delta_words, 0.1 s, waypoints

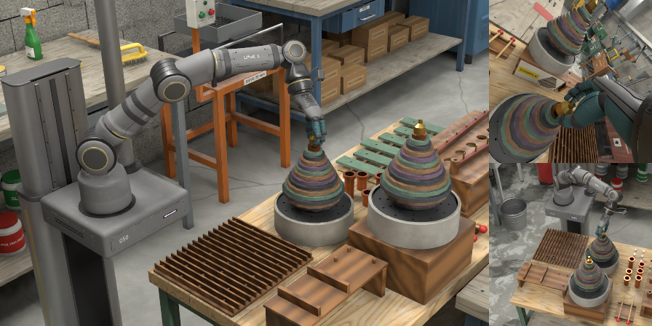R 142 830 1680, 0 100 0, 35 0 -94, 30, tips 12 18 105, 20 60 105, 5 61 105. Base. Camera 1089, -2 47 88, 100 4 0

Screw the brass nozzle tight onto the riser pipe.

R up 1 away 1 ccw 36 open 3t501499500i500501500m500501500 B500499500
